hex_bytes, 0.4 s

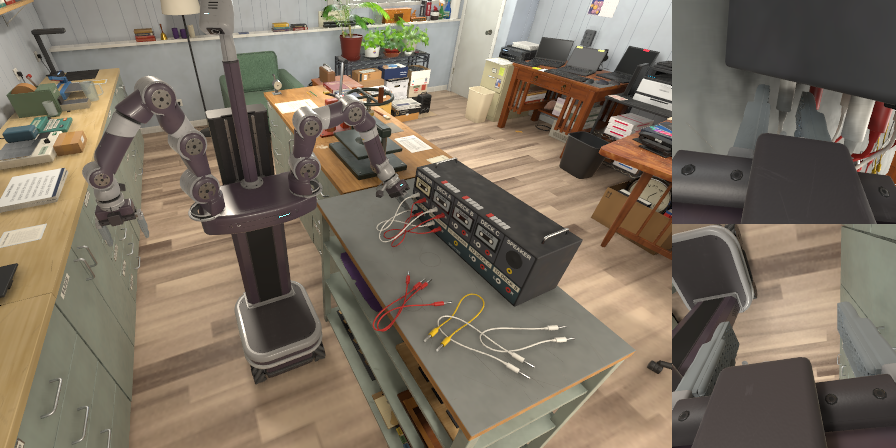R -661 709 843, 0 100 0, -92 0 -39, 94. L 308 842 1186, 59 72 -37, 31 -63 -72, 27. Base. Camera 889, 0 62 79, 100 0 0

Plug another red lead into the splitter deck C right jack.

8008088038008008000007FF80979F800800800B5B7FF7FC7FE
